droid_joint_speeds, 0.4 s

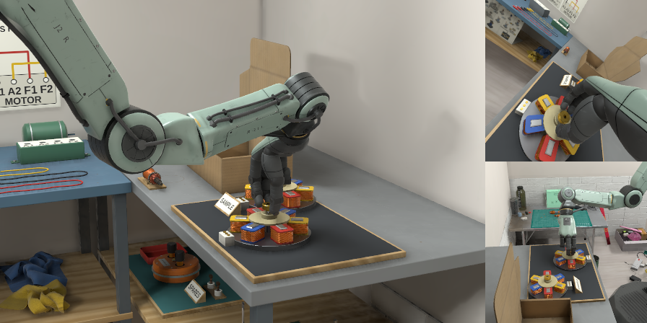R joints 11 24 78 36 -92 -73, 642 12 86, 0 0 -100, 40 91 0, 33, tips 19 30 149, 31 82 149, 8 83 150, -13 49 79. Torso joints 724. Camera -393 -1033 550, 66 71 -25, 73 -68 0

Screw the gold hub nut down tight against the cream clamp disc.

[-0.09, 0.57, -0.98, -0.07, -0.54, -1.44, 0.77, 0.000, 0.012, 0.000, 0.000, -0.010, 0.000, 0.000, -0.013, 0.000, 0.000, 0.000, 0.000, 0.000]
